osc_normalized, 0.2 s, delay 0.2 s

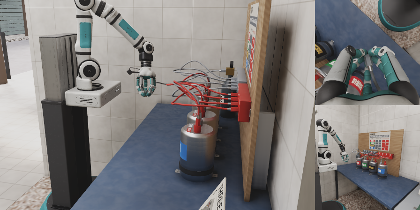R 366 53 198, 9 -34 -93, 32 90 -30, 13, tips 0 -15 145, 14 -4 145, 9 11 144, -8 12 145, -12 -4 144. Base. Camera 792 -1510 635, -22 93 -29, 97 23 0

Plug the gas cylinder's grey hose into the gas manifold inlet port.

[-0.042, -0.028, -0.251, -0.027, 0.134, -0.308, 1.00, 0.000, 0.000, 0.000, 0.000, 0.000, 0.000, 0.000, 0.000, 0.000, 0.000, 0.000, 0.000, 0.000, 0.000, 0.000, 0.000, 0.000, 0.000]
